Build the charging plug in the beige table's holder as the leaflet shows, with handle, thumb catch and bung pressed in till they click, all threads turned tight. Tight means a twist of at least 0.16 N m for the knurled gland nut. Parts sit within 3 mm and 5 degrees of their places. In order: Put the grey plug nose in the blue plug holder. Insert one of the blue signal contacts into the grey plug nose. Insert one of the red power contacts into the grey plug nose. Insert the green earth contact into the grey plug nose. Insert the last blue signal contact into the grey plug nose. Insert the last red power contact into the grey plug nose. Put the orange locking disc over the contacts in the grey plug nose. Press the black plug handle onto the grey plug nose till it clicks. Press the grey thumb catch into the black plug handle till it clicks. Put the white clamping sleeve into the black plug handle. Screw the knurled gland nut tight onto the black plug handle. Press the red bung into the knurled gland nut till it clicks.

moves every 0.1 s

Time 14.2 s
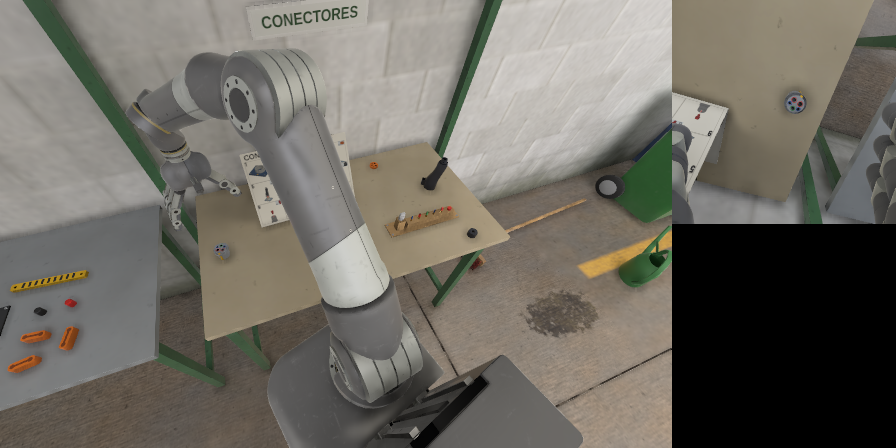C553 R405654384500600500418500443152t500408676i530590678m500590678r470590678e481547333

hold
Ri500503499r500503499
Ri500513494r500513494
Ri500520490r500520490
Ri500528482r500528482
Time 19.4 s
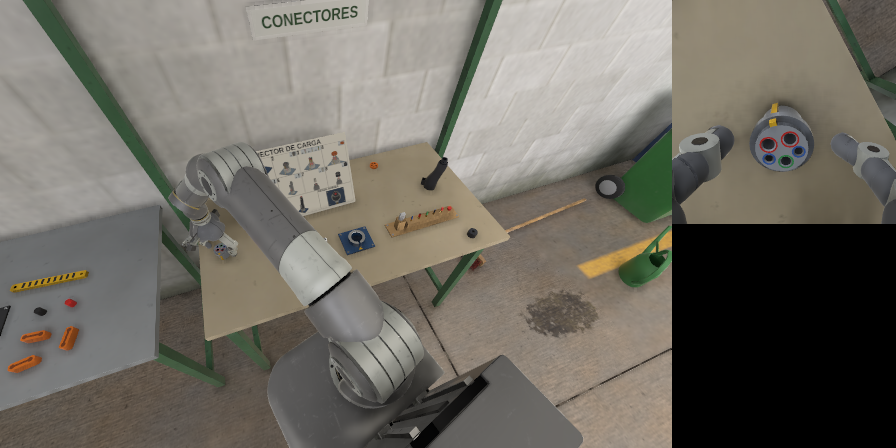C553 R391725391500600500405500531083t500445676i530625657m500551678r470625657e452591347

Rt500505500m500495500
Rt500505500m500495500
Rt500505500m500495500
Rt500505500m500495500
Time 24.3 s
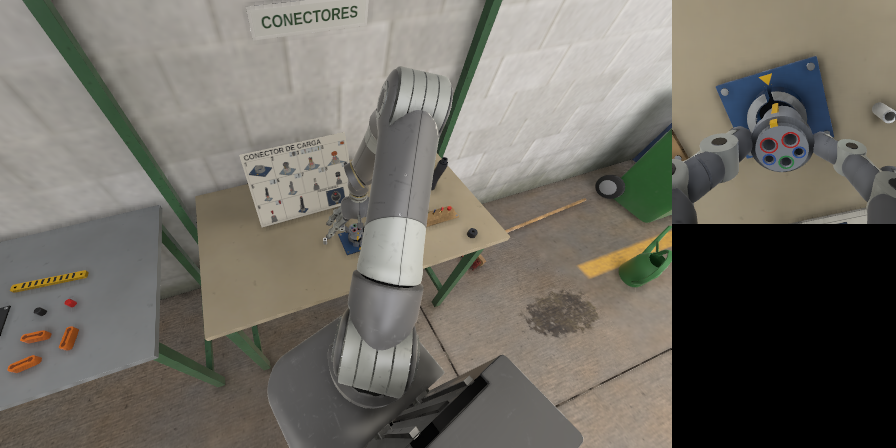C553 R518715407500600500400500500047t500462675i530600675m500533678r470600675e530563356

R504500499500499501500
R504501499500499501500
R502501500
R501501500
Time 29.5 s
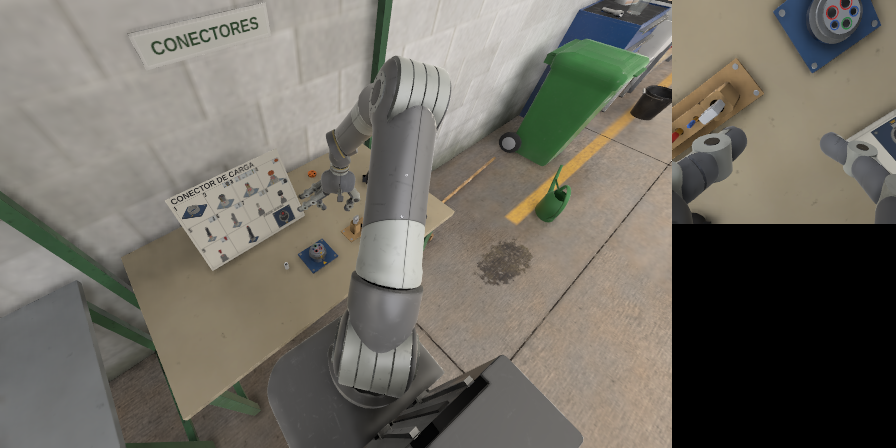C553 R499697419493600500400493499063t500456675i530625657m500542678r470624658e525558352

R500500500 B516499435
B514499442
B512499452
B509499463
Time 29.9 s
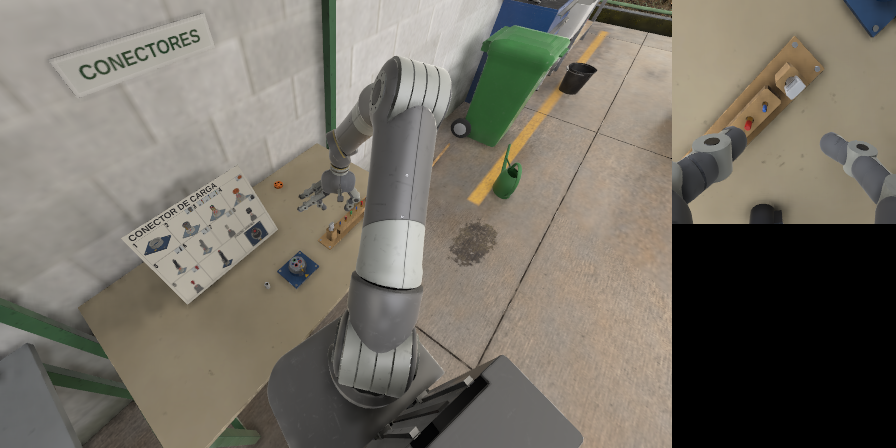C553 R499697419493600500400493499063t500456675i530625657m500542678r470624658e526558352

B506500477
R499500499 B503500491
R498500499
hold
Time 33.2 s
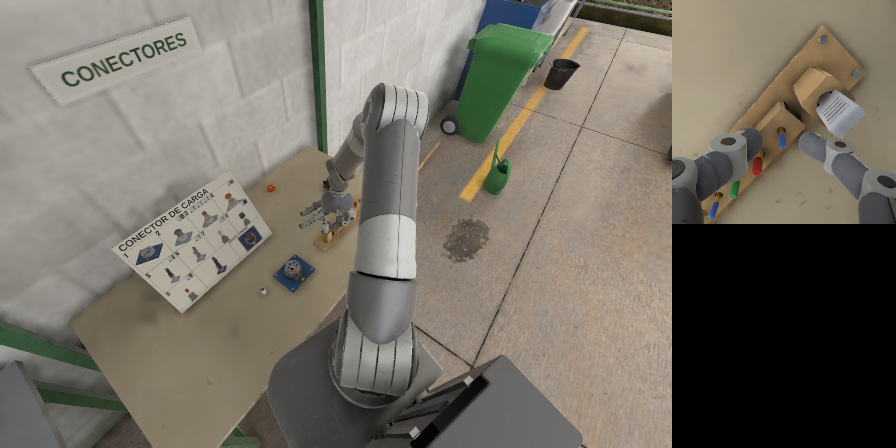C553 R498721418493600500400493499029t500470675i530625657m500523678r470624658e525573363

Rt500504500m500495500
Rt500504500m500495500
Rt500504500m500495500
Rt500504500m500495500
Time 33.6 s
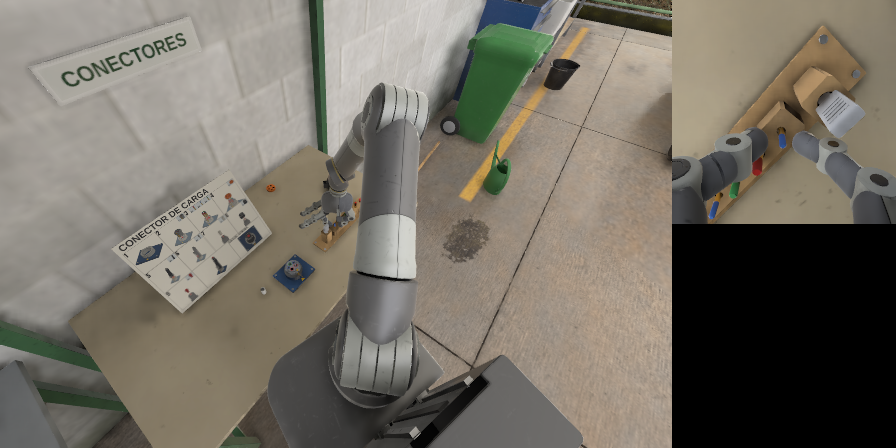C553 R498721418493600500400493499019t500475675i530625657m500517678r470624658e525573363

Rt500504500m500495500
Rt500504500m500495500
Rt500504500m500495500
Rt500504500m500495500
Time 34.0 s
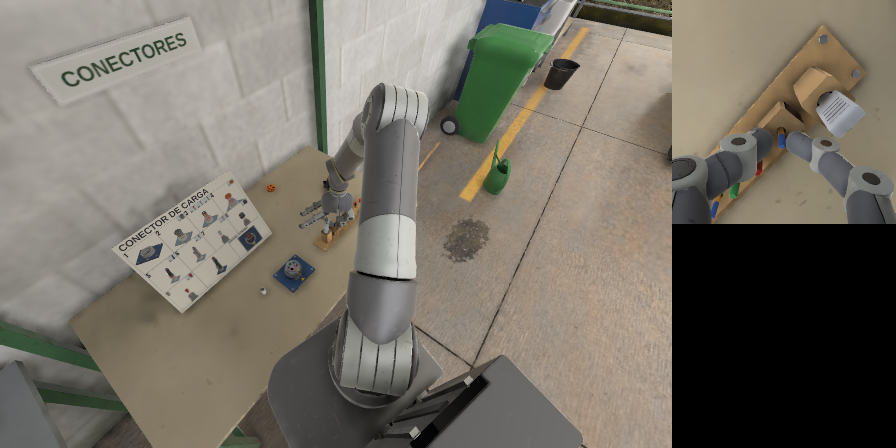C553 R498721418493600500400493499009t500479675i530625657m500511678r470624658e525573363

R500499500t500504501m500495500
R500492500t500504501
R500483500t500504500m500499499
R499471499t500502499i500499501m500495498
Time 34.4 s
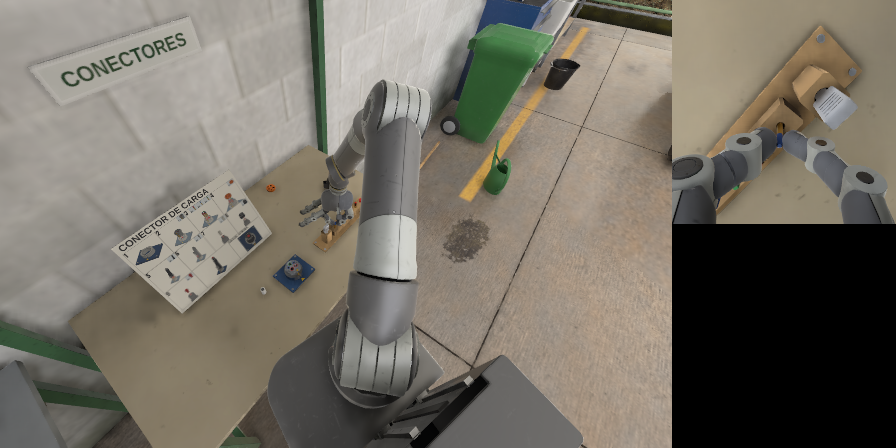C553 R498717418493600500400493499003t500482676i530625657m500509679r470624658e525570361

R496458498t500505497i500496503m500489495r500497502
R490443493500501500500t500508496i500493506m500484492r500493506
R482436485500503500500i500493506m500485493r500490508
R474451473499503500500t500509496i500492506r500492506
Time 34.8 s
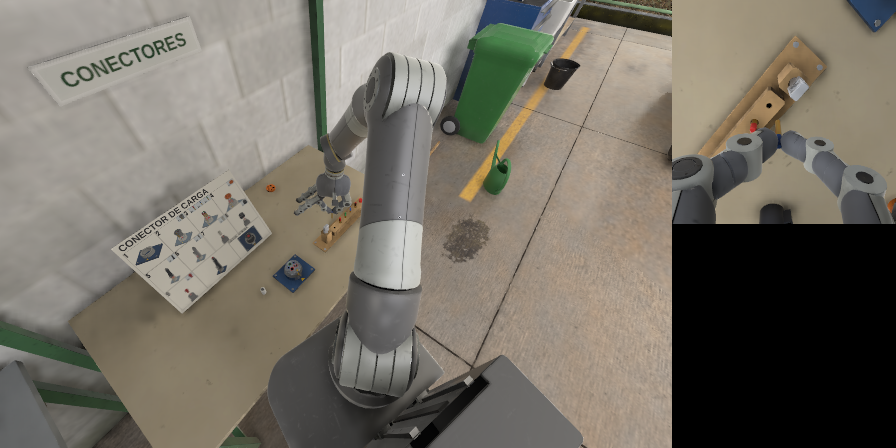C553 R493693414493600501400493501001t500483675i530619662m500507678r470616665e523554349

R468474462499503500500i500492506r500494504
R465493457499504500500t500508497i500492506r500497502
R464503455499504500500i500492505
R465509454499504500500i500492505
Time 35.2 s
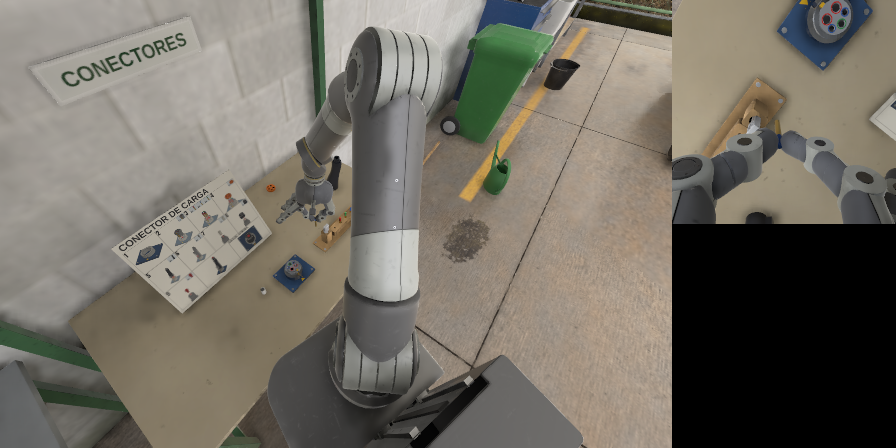C553 R479687396493600501400493507000t500483675i530610669m500507678r470606672e515544339

R465512455499504500500
R466516457500504500500i500493504r500502498
R468520459500503501500
R472526465499503501500
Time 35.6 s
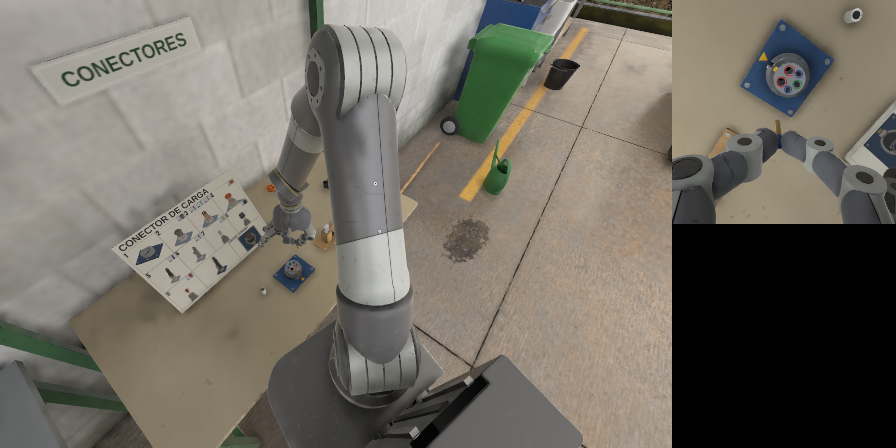C553 R464695377493600501401493512000t500483675i530602673m500507678r470603673e503542336

R479530474i500497501
R488527486500501500500
R496521495i500497501
R500511499i500496502
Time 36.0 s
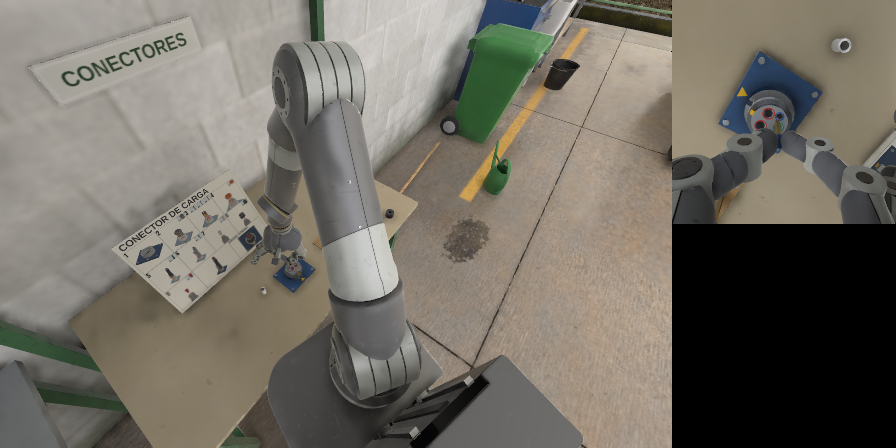C553 R458706369493600501401493515000t500483675i530598675m500507678r470602674e493548340

hold
hold
hold
R499501500
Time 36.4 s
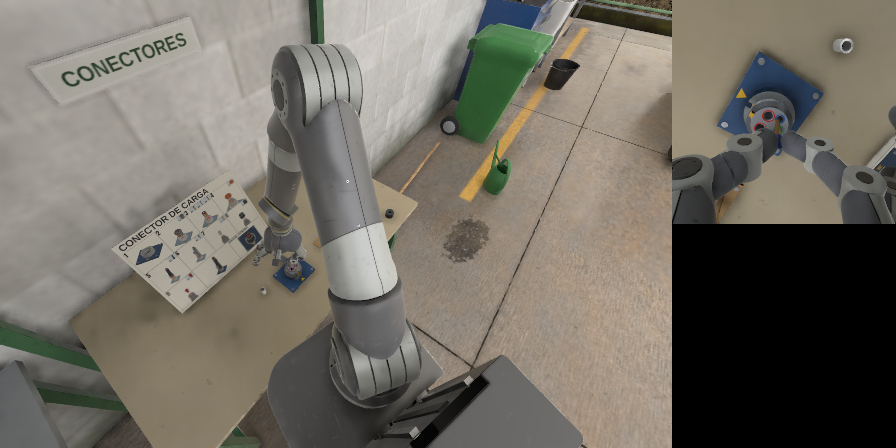C553 R457707369493600501401493515000t500483675i530595677m500507678r470602674e493548341

R497502500500500501500
R498503500
R500503500
R500504500
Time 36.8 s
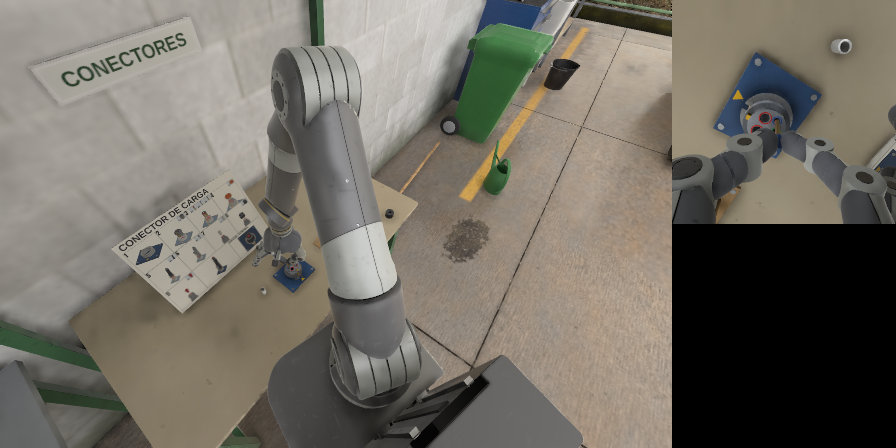C553 R457708369492600501401492515000t500483675i530595677m500507678r470602674e493549342

R500505500
R500511500
R500516500
R499515500
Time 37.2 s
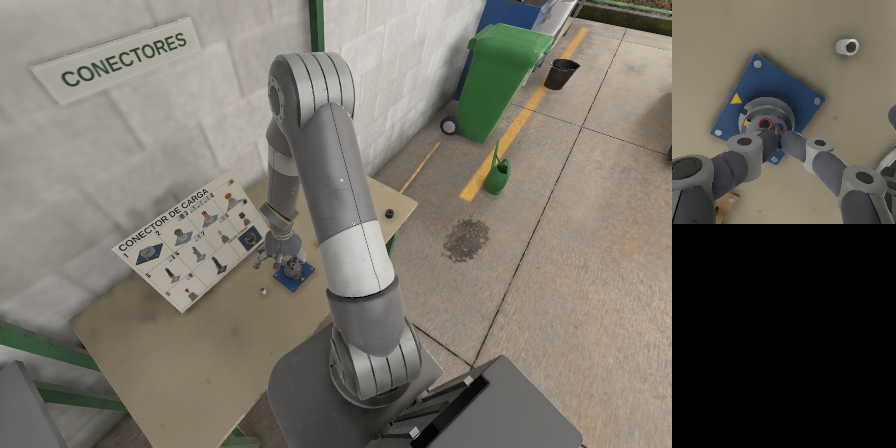C553 R457713369492600501401492515000t500483675i530595677m500507678r470602674e490553344

R500511500
R501506499
R500502499
hold
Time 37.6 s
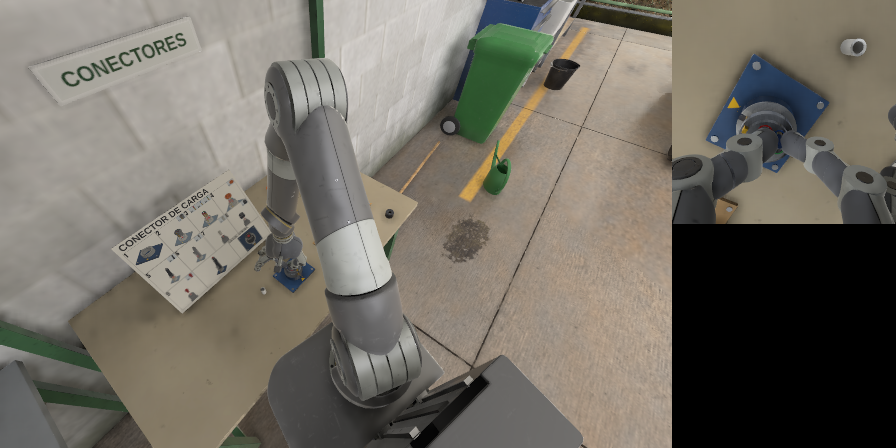C553 R457716369492600501401492515000t500483675i530595677m500507678r470602674e488555346

hold
Rt500504498m500493497r500503498
Rt500499500m500499500r500501500
Rt500498500m500501500
Rt500498500m500503500
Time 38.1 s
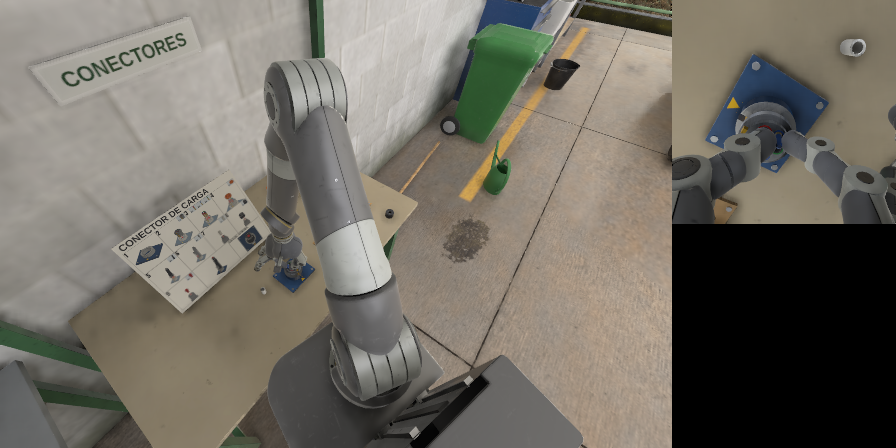C553 R457716369492600501401492515004t500481675i530595677m500508678r470601674e488555346

Rt500497500m500504500
Rt500492500i500509496m500513500r500507496
Ri500517491r500513491
Rt500496500i500517490r500511492
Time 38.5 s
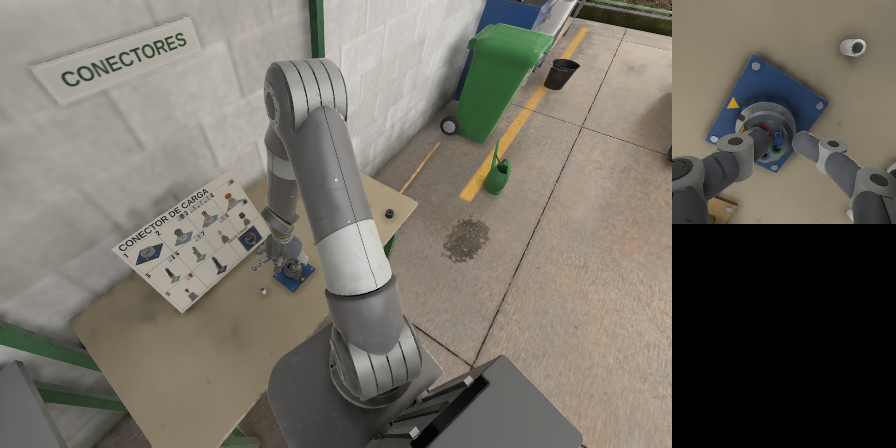C553 R457716369492600501401492515021t500475675i530606671m500519678r470610669e488555346

Rt500500501i500514491r500510493
Rt500501500i500511492m500502500r500512491
R500496500i500511491r500510492
R500489500t500501500i500507494r500507494
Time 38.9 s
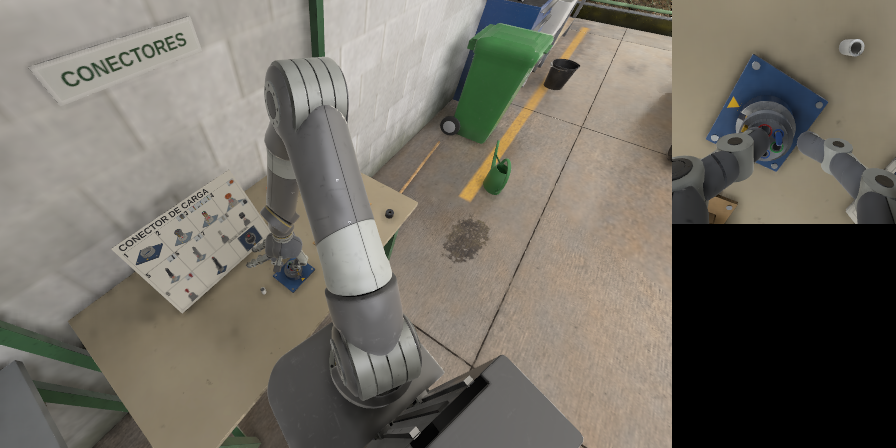C553 R457715369492600501401492515023t500475676i530619662m500522678r470621660e489554345

R502483502i500505496
R506480506i500505496
R513481515i500504496
R523484526
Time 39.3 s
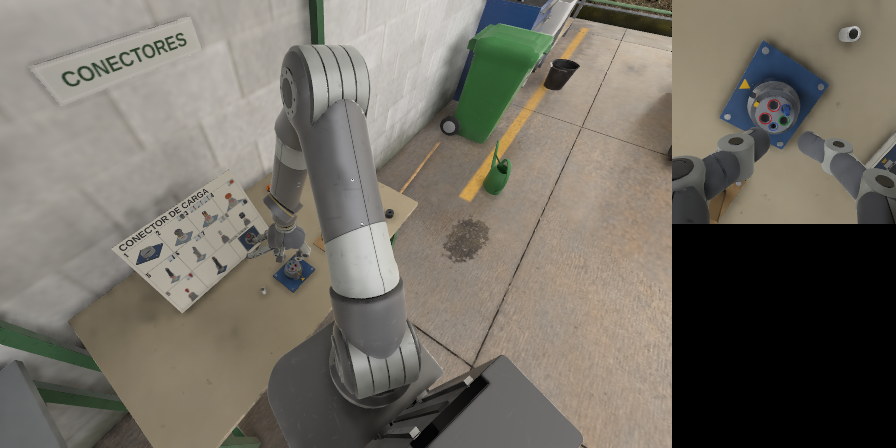C553 R461707374492600501401492515023t500476676i530622659m500522678r470624657e496549343

R531487535i500502498
R536490539i500504496
R537491539
R537492539
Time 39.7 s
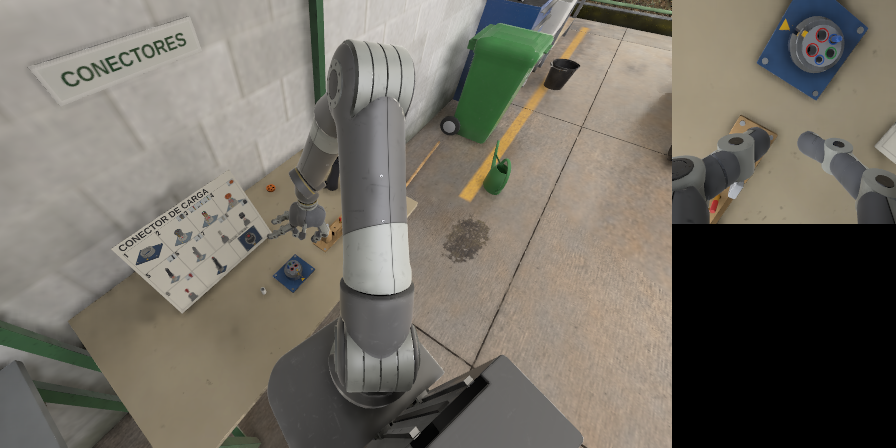C553 R477702391492600501401492515023t500476676i530622660m500522678r470625657e511550345

R537494540i500503497
R537496540
R535500540
R532507540
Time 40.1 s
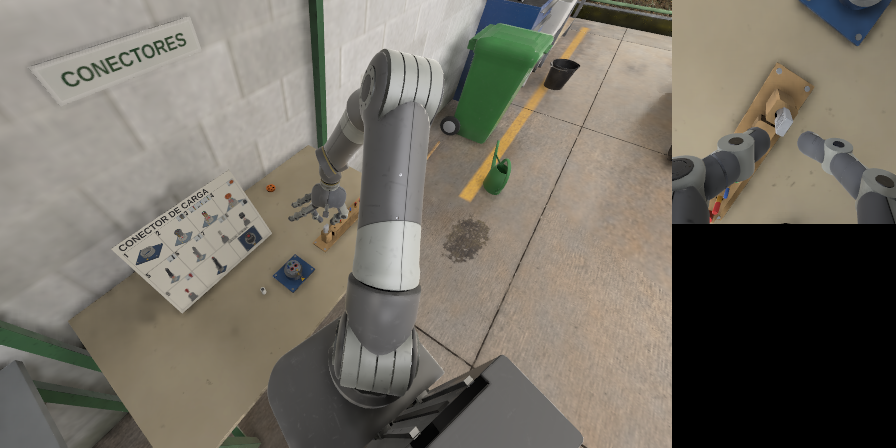C553 R493701409492600501401492515023t500476676i530621660m500522678r470625657e522555350

R528516539i500503497
R524526536
R518531528501500499500
R512529518i500503497
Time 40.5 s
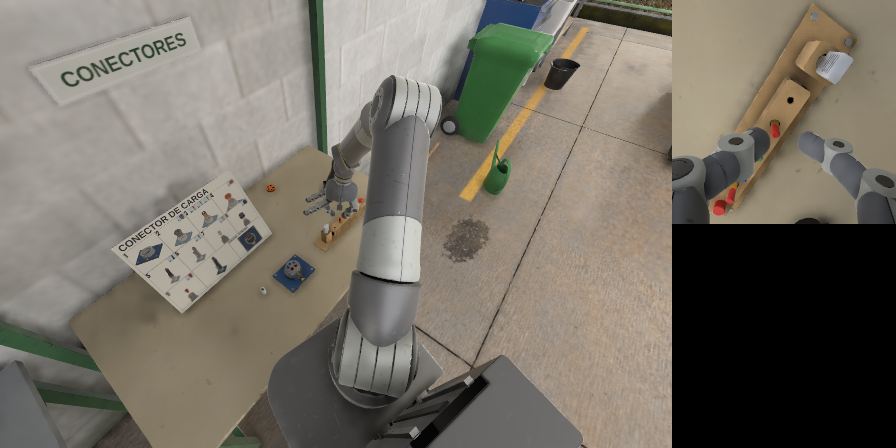C553 R502713423492600500401492515023t500476676i530620661m500522678r470625657e528568359

R506524509
R502521502i500503497
R500515500i500503497
R499506500i500506494
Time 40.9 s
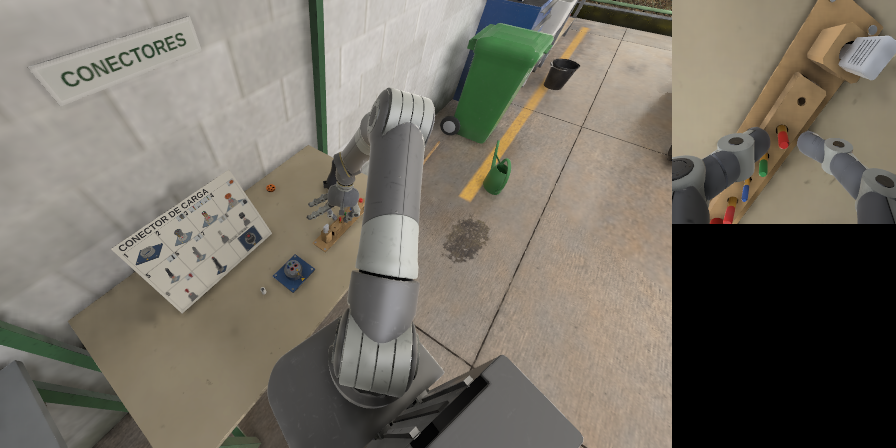C553 R503721425492600501401492515023t500476676i530618663m500522678r470625657e528575364

hold
hold
hold
Rt500505500m500495500
R499500500
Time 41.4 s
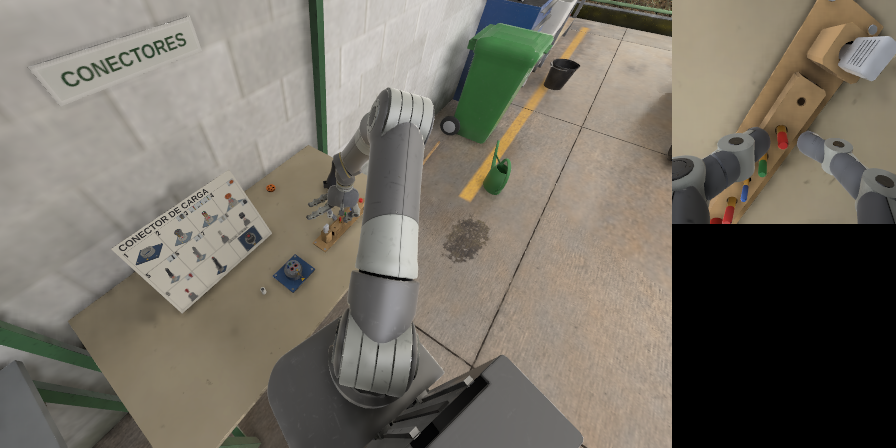C553 R503721425493600501401492515022t500476676i530619662m500521678r470625657e528575364

Rt500505500m500495500
Rt500505500m500495500
Rt500505500m500495500
Rt500505500m500495500
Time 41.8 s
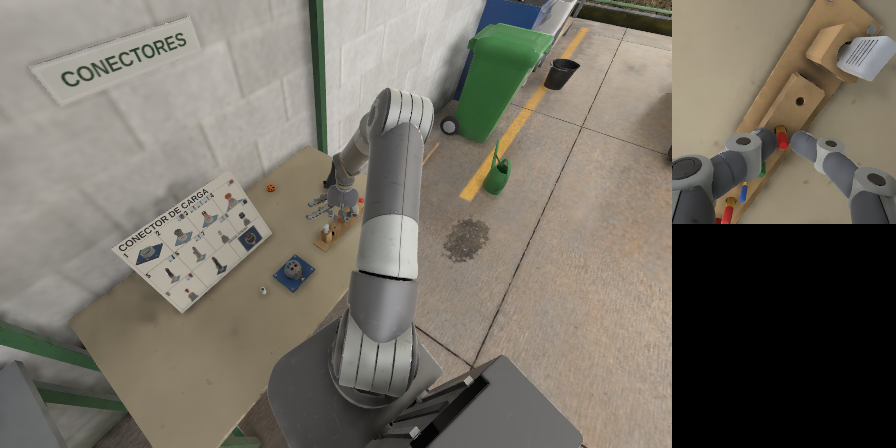C553 R503721425493600501401492515009t500482676i530619662m500515678r470625657e528575364

Rt500505500m500495500
Rt500501500m500497499
Rt500504498i500504497m500491496r500498502
Rt500508496i500499501m500486493r500494505
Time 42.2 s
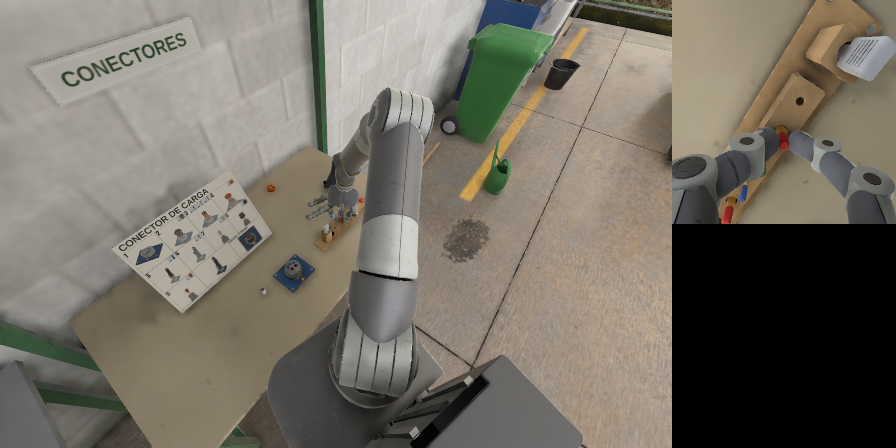C553 R503720425493600501401492515006t500484676i530619662m500513678r470624657e528575364

Rt500509495i500495504m500486493r500490508
Rt500510496i500491507m500486494
Ri500491506r500492506
Ri500494505r500492505
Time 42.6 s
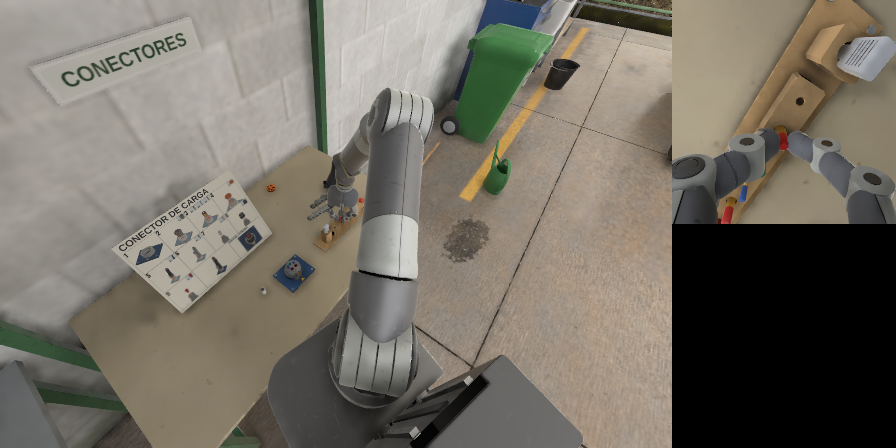C553 R503721425493600501401492515004t500485675i530613667m500512678r470615665e528575364

Ri500494504r500492505
Ri500492505r500492505
R500496499i500494504r500492505
R500490499r500492505
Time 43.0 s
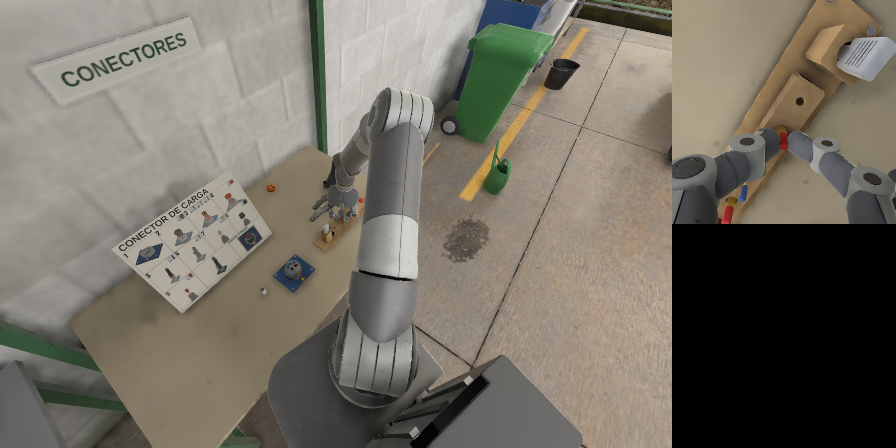C553 R503720424493600501401492515004t500485675i530604672m500512678r470605671e528575363

R500480500i500497501r500493504
R499471499i500499500
R496462494500496500500
R492455486499491500500i500497502
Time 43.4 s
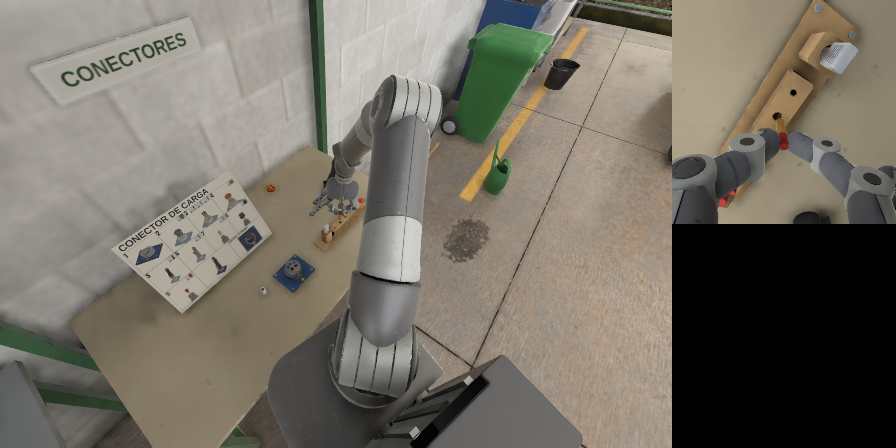C553 R502708423492600502401492512004t500485675i530602673m500512678r470598675e528566358

R487457477499487500500
R480467470500483500500
R474479465499481500500i500499500r500499500
R470490461499481500500
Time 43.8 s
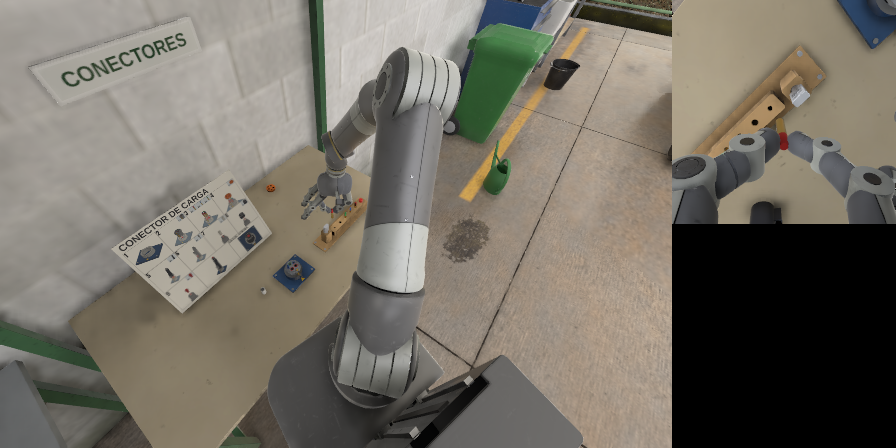C553 R494692411492600500401492488004t500485675i530599675m500512678r470598675e527553348

R468498459499481500500
R467504458499481500500i500498500r500497501
R466508458500481500500
R466510458500481500500i500496501
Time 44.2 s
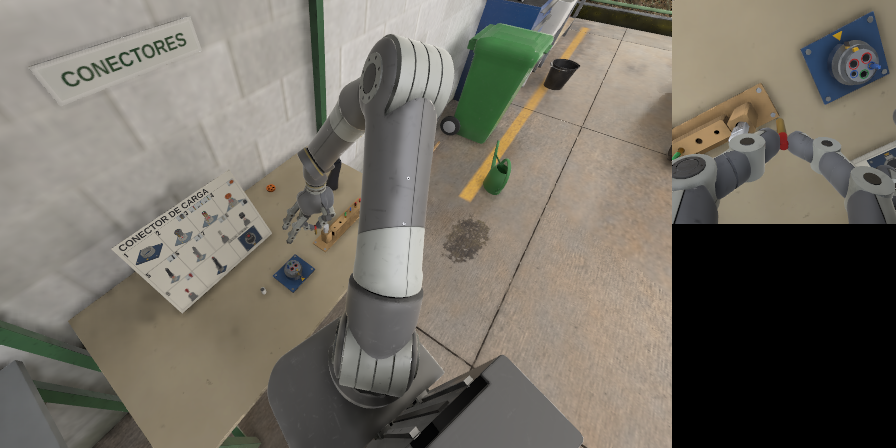C553 R479694392493600498409493459004t500485675i530597675m500512678r470595676e521548344

R466512458499481500500
R467514459499481500500
R471516463500483500500
R476517469500486500500
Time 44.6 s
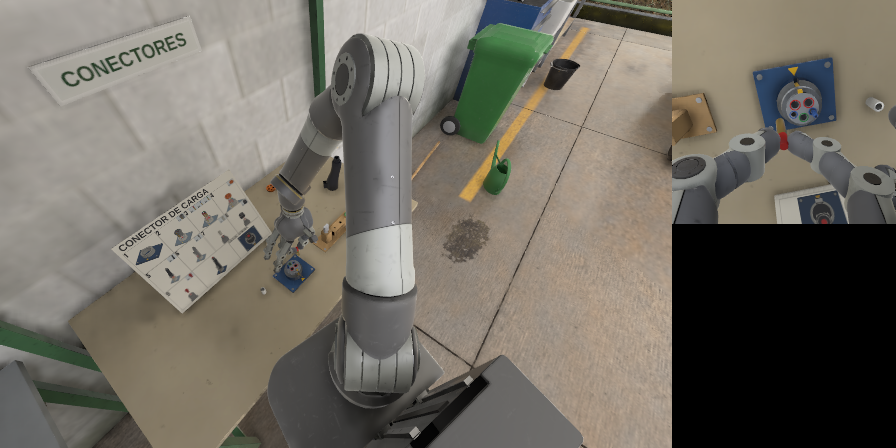C553 R465700374495600496424493435004t500485675i530595676m500512678r470595676e511548344

R484517478499491500500
R492516489499496501500
R498512497500499501500
R500505500
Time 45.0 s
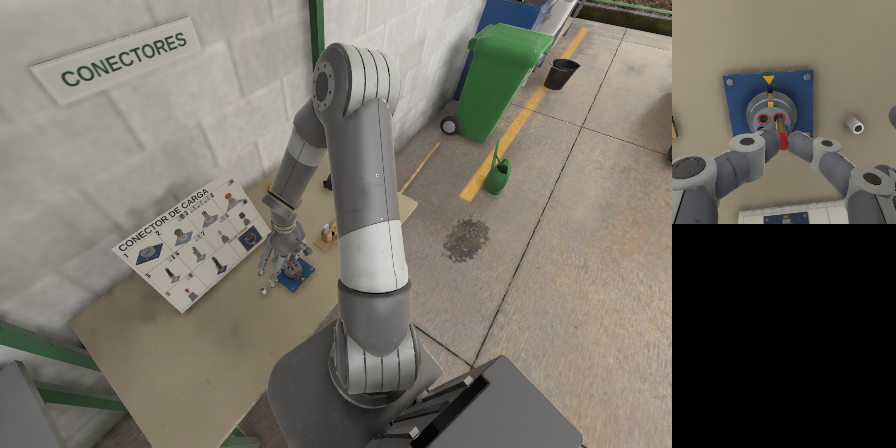C553 R461707368495600495430493429004t500485675i530595676m500512678r470595676e505551347

hold
R500500500
hold
R501501500499500501500
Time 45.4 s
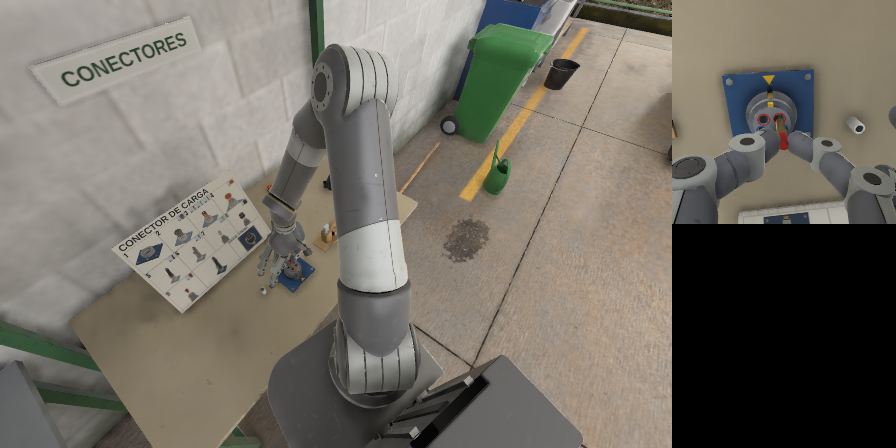C553 R461707368495600495430493429004t500485675i530595676m500512678r470595676e505552347

R501501501498500502500
R501502501
R501504501
R500504500
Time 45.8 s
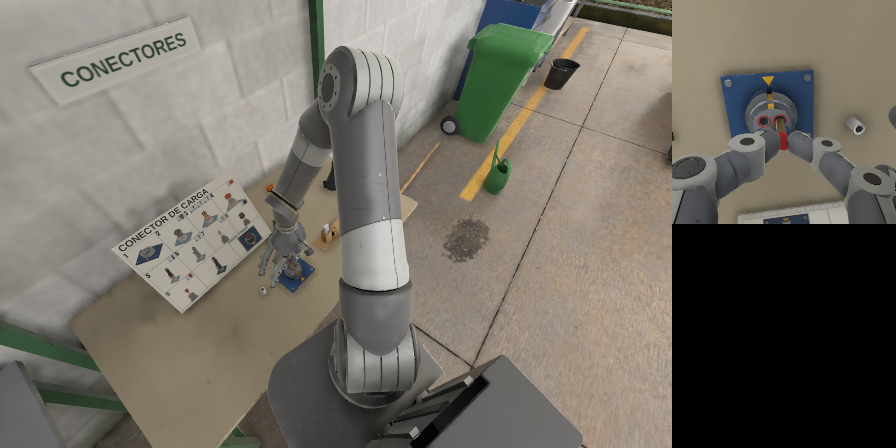C553 R461708368493599493430490429004t500485675i530595676m500512678r470595676e507553349

R500504500
R501508500
R500514500
R500516500
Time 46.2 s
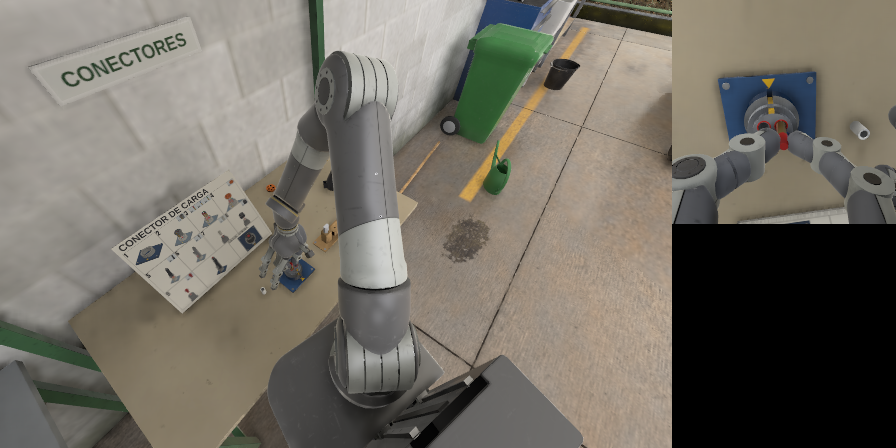C553 R461712368493599493430490429004t500485675i530595676m500512678r470595676e506556351

R500513500
R500508500
R501504500
hold
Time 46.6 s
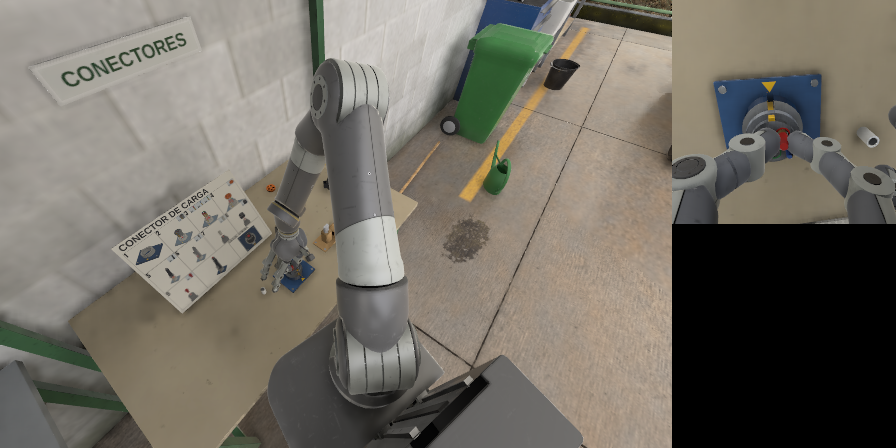C553 R461716368493600493430490429004t500485675i530595676m500512678r470595676e504559353

hold
hold
Rt500505498m500493497
Rt500499500m500499500
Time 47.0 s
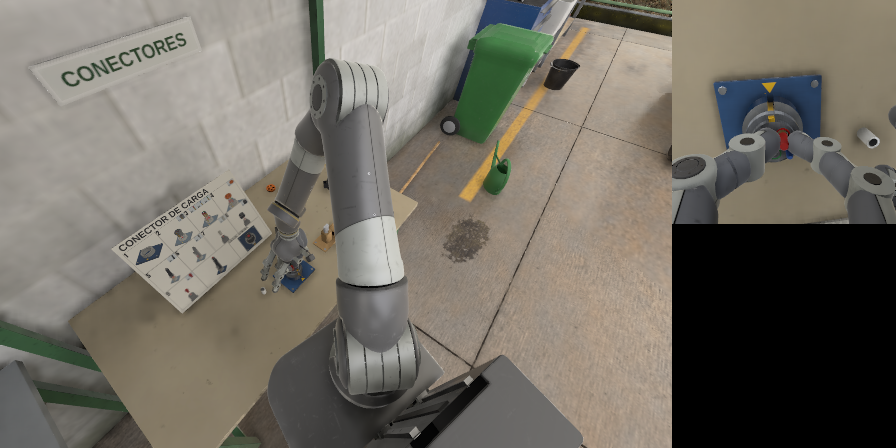C553 R461716368493600493430490429005t500485675i530595676m500513678r470595676e504559353

Rt500498500m500501500
Rt500497500m500502500
Rt500496500m500503500
Rt500492500i500509496m500508500r500509496
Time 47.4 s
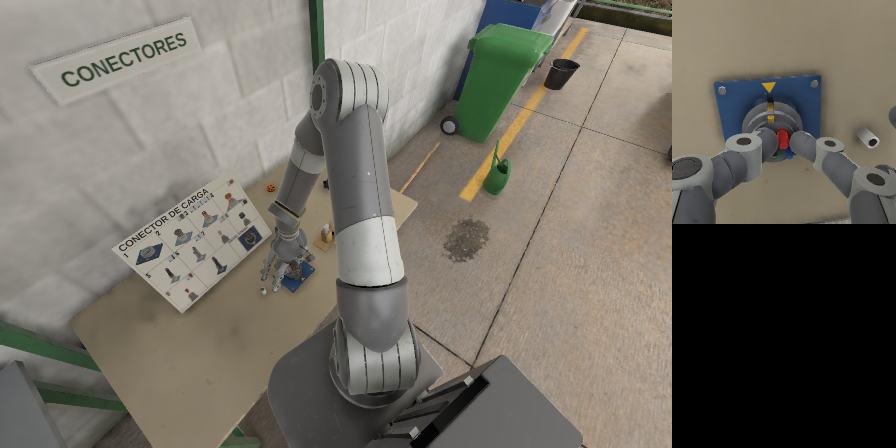C553 R461716368493600493430490429010t500482675i530595676m500516678r470595676e504558353

Rt500491500i500516492r500519490
Rt500491501i500521488m500505500r500523486
Rt500493501i500519488r500519487
Rt500494501i500514490r500511491
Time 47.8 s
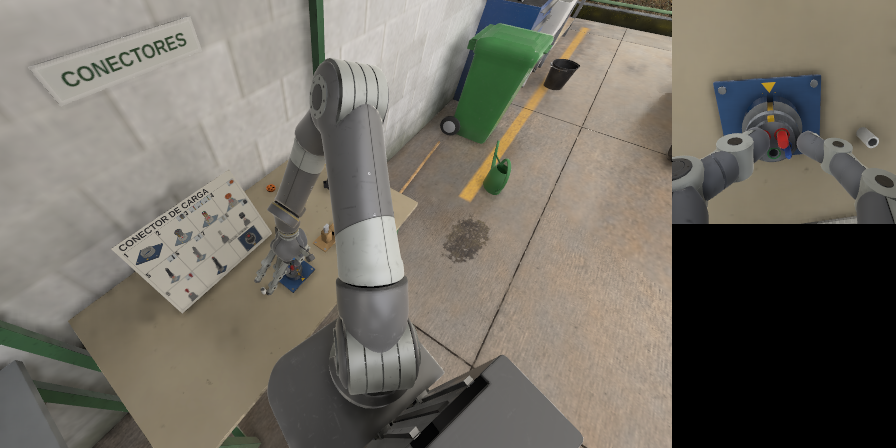C553 R461716368493600493430490429023t500475675i530618663m500522678r470619662e504558353

R500496500i500509493r500507494
R500490500i500504496r500504496
R501484502t500501500
R504481506500501500500t500503500i500502498r500502498
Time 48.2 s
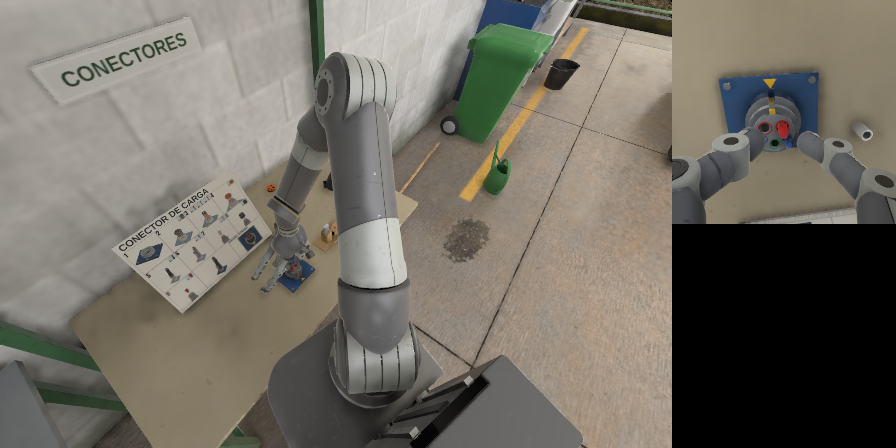C553 R461711369493600493430490429026t500472676i530621661m500522678r470623658e506556351

R510482513499504500500t500504500i500503497
R518484524500508500500i500503497
R525486534500512500500i500505496
R528488538500514500500
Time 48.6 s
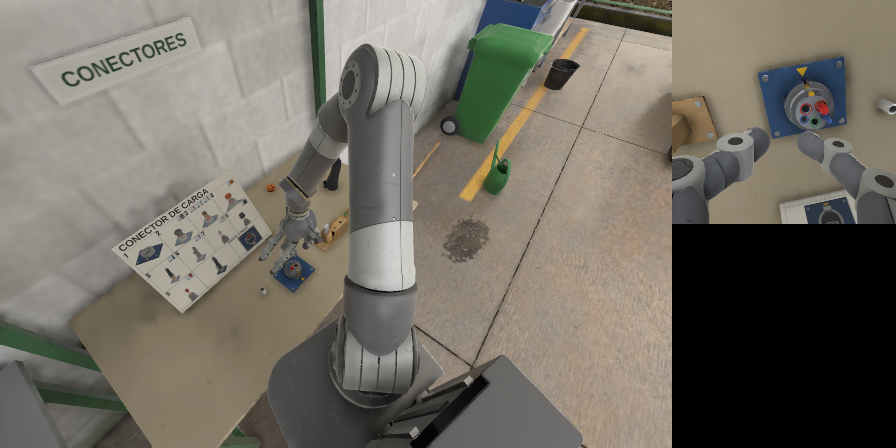C553 R470704381492600494421490440023t500475676i530621660m500522678r470624657e515553349

R528490540500514500500
R528491541500514499500
R528493541500515499500
R528495541501515499500
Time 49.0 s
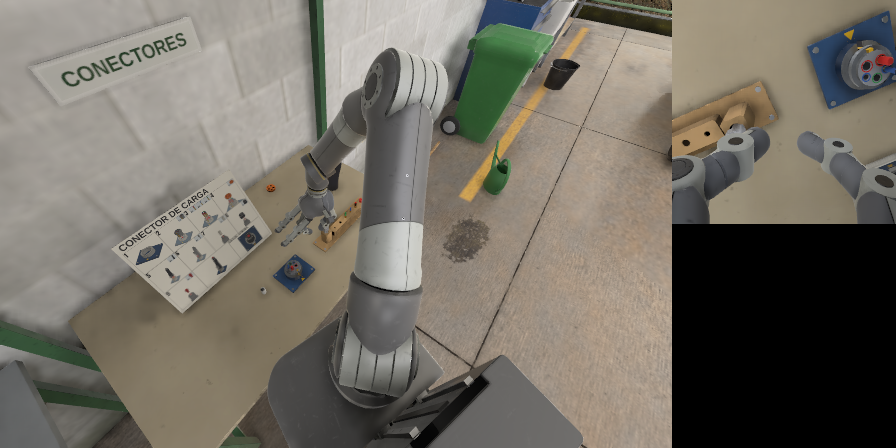C553 R483700399492600496409491459023t500476676i530623658m500522678r470624657e524555350

R529498541501515499500
R529501541501514499500
R530508540500514499500
R531514539500515500500
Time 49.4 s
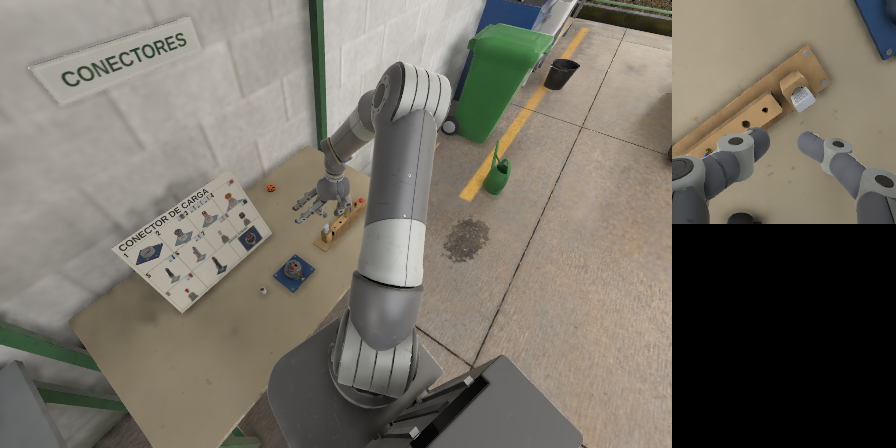C553 R496702418492600497402492481023t500476676i530623658m500522678r470624657e528561355

R531520536501514500500
R530524533501512499500
R524526525501509499500
R514525515501505499500e506523511
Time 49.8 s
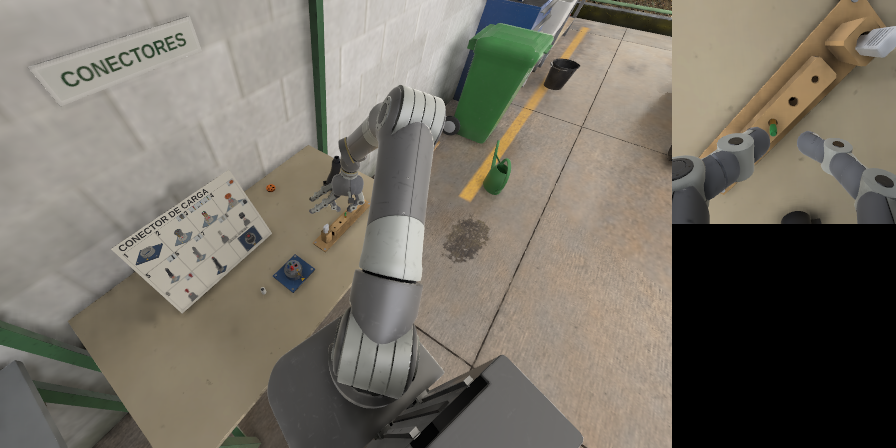C553 R508713430492600499400492498023t500476676i530623658m500522678r470624657e532574362

R506522507501502499500
R501519502501501500500
R499514500
R500506500
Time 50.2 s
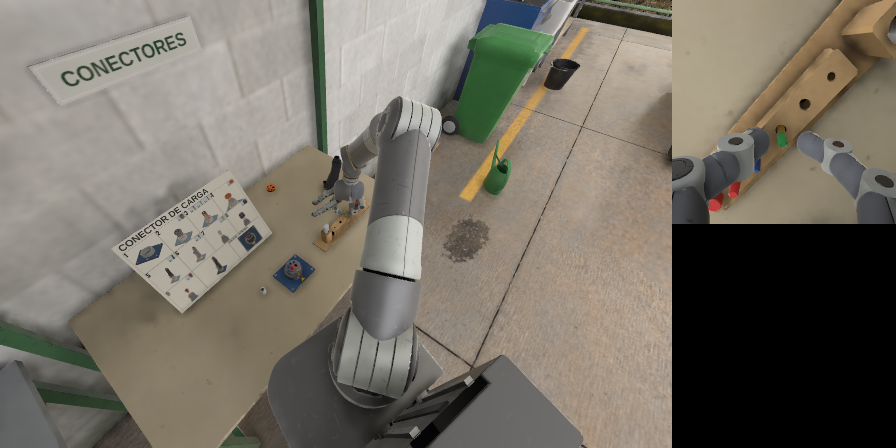C553 R509720432492600499400492499023t500476676i530623658m500522678r470624657e533580365

hold
hold
hold
R499501500t500505500i500501499m500495500
hold
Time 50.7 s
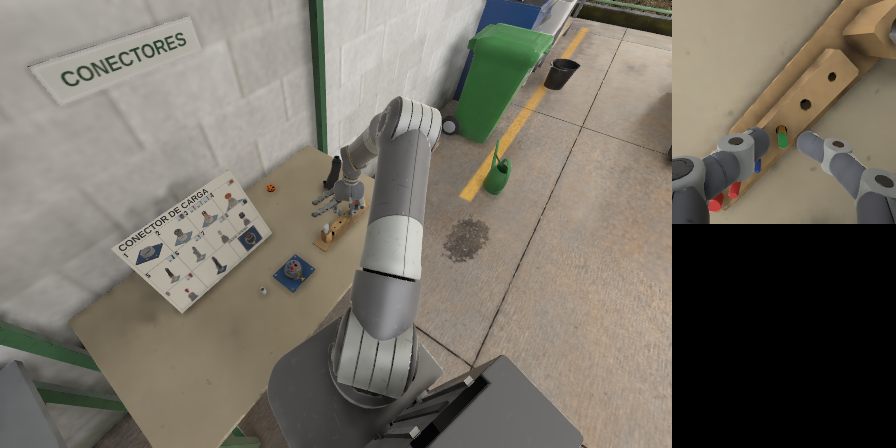C553 R509720432492600500400492499022t500476676i530623658m500521678r470624657e533581365

R499500500t500505500m500495500
Rt500505500i500502498m500495500
Rt500505500m500495500
Rt500505500m500495500
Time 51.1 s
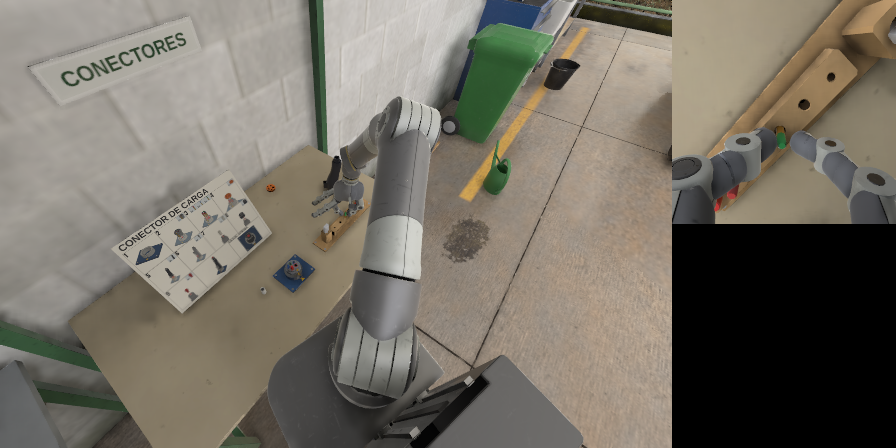C553 R508720432492600500400492499009t500482676i530622659m500515678r470624657e533581366

Rt500505500m500495500
R500499500t500502500m500498500
R500492500t500503498i500502498m500494497r500499501
R500484499t500506497i500498501m500488495r500495505
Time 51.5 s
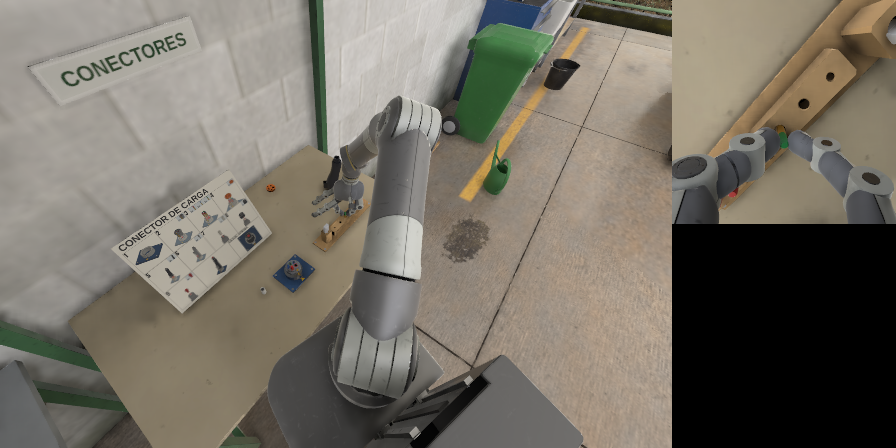C553 R508719432492600500400492499005t500485676i530622659m500513679r470624657e533580365

R499473498t500509496i500494505m500485493r500493506
R496465496i500492506r500492506
R487460489t500509496i500494505m500486494r500492506
R478459480i500495503r500492506
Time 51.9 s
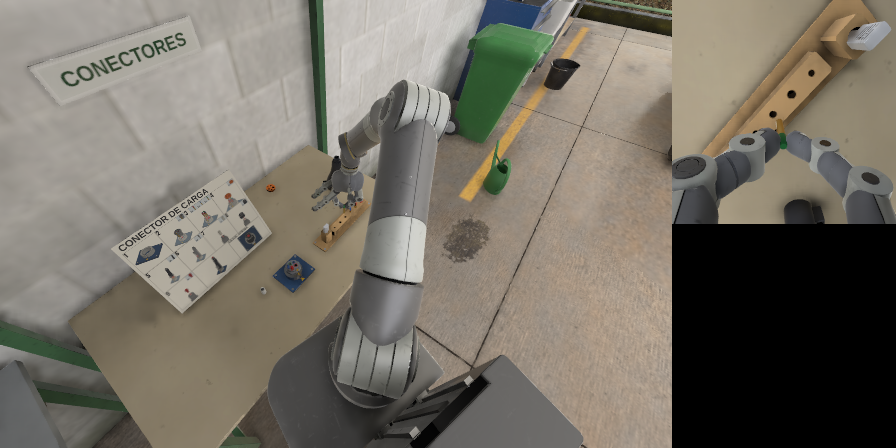C553 R506705429492600500400492499003t500485675i530611668m500511678r470616664e532569359

R471466473500501500500i500498501r500492505
R468476468i500498501r500492505
R467485464499501500500i500494503r500492505
R466492461i500494504r500492505
